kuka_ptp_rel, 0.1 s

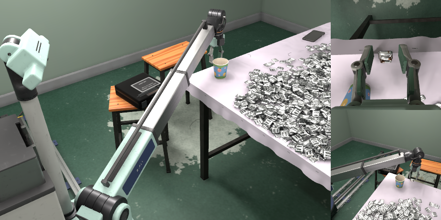R joints -29 108 288 292 0 -108 -61, 919 473 704, 0 0 -100, 100 0 0, 44. Torso joints 122. Base. Camera -144 -820 1542, 41 72 -57, 84 -53 -6

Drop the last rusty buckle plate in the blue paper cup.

PTP_REL {A1 0.00, A2 -0.15, A3 -0.9, A4 -0.9, A5 0.00, A6 0.14, A7 0.01}
